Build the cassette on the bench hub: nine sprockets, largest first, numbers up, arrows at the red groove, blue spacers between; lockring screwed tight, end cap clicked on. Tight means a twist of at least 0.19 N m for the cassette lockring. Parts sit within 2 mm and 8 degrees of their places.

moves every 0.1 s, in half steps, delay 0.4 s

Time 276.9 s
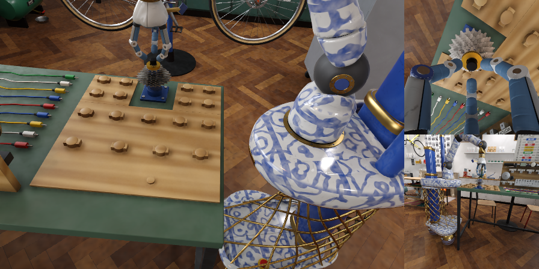C545 R474601426500600500496500400033t500476646i521512647m479512647e543508396

Rt500504500
Rt500504500i495497500m505497500
Rt500504500i495497500m505497500
Rt500504501i495497500m505497500
Rt500504501i495497500m505497500
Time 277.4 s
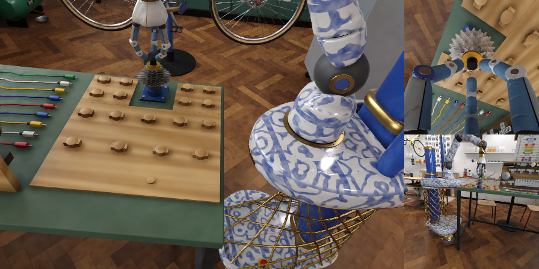C545 R474601426500600500496500400026t500478646i518510647m482510647e543508396

Rt500505500i495497500m505497500
Rt500506500i495497500m505497500
Rt500506499i495497499m505497499
Rt500506499i495497499m506497499
Rt500506500
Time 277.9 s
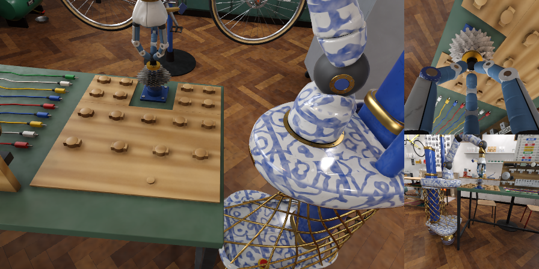C545 R474601426500600500496500400011t500485647i511506647m489506647e543508396

hold
R500504500t500503499i495498498m505497498
R500508500t500505497i492495496m508495496
R500508500
R502508500
